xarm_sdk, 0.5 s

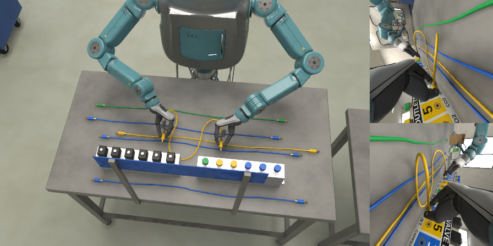R 523 -124 59, 73 -6 -68, 5 100 -4, 3, tips 14 35 124, 15 60 126, 7 45 62. L 533 127 57, 76 -9 -65, 14 99 2, 4, tips 15 -34 124, 16 -60 125, 7 -45 62. Base. Camera 1147 112 1427, -45 -10 -89, -13 99 -4
right.set_servo_cartesian([522.8, -124.3, 59.1, -176.9, 46.9, 179.3])
right.set_gripper_position(23)
right.move_thumb(14.2, 35.2, 124.4)
right.move_index(15.5, 60.2, 126.0)
right.move_middle(6.8, 45.3, 62.2)
left.set_servo_cartesian([533.2, 126.9, 57.1, 178.3, 49.5, 170.6])
left.set_gripper_position(34)
left.move_thumb(14.6, -33.8, 123.9)
left.move_index(15.7, -60.0, 124.9)
left.move_middle(6.7, -45.1, 62.4)
base.move(0.0, 0.0, 0.0)

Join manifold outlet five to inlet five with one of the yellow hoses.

right.set_servo_cartesian([584.2, -119.4, 49.3, -179.9, 48.3, 180.9])
right.set_gripper_position(0)
right.move_thumb(16.9, 51.3, 119.7)
right.move_index(18.5, 45.0, 120.8)
right.move_middle(6.8, 45.0, 63.1)
left.set_servo_cartesian([584.2, 126.2, 49.1, 179.9, 50.4, 169.8])
left.set_gripper_position(0)
left.move_thumb(16.4, -40.7, 122.3)
left.move_index(16.6, -55.0, 123.8)
left.move_middle(6.6, -45.2, 62.4)
base.move(0.0, 0.3, 0.0)
